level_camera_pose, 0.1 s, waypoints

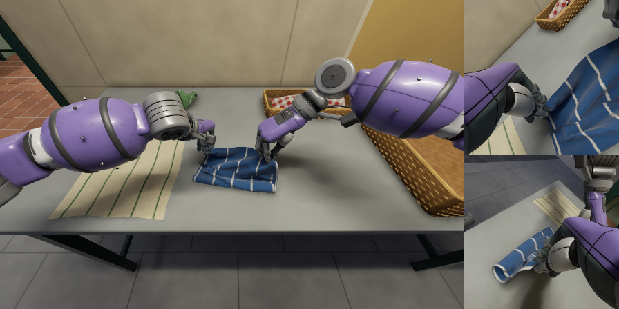R 102 361 311, -1 100 0, -98 -1 -17, 0, tips 15 43 126, 21 54 127, 4 51 126, -13 47 122. L -74 392 362, 0 100 1, -29 1 -96, 0, tips 13 -44 125, 22 -54 127, 4 -50 125, -13 -47 122. Base. Head 0 49. Camera 461, 0 75 66, 100 0 0
R526590328499600500402499483000t500500500i500500500m500500500r500500500 L482598340500600501471501404000t500500500i500500500m500500500r500500500 B500500500 E500500

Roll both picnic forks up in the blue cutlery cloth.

R526590328497600500402497483000t502523491i499486495m501493496 L480596338500600501472501404001t504479492i497514495m500506497 E503498
